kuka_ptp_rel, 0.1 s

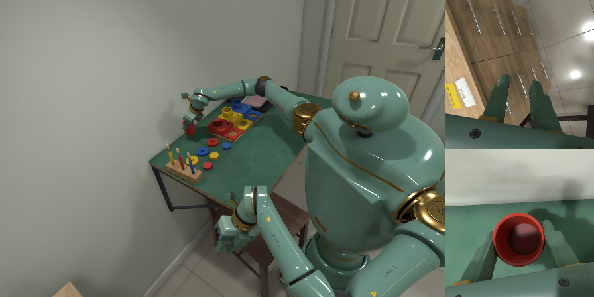R joints 95 94 -87 87 -135 78 24, 424 -710 1043, 36 -41 -84, -76 -65 0, 53. L joints 86 15 -72 104 97 -124 26, 516 6 1068, 50 -6 -86, -86 11 -50, 25. Torso joints 335. Base. Camera 590 390 1782, -22 -73 -65, -92 38 -12

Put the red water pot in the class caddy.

R: PTP_REL {A1 1.94, A2 2.12, A3 -0.79, A4 2.01, A5 -0.38, A6 1.26, A7 -1.05}
R: GRIP(43.2)
L: PTP_REL {A1 0.01, A2 -0.02, A3 0.03, A4 -0.08, A5 0.00, A6 0.01, A7 -0.07}
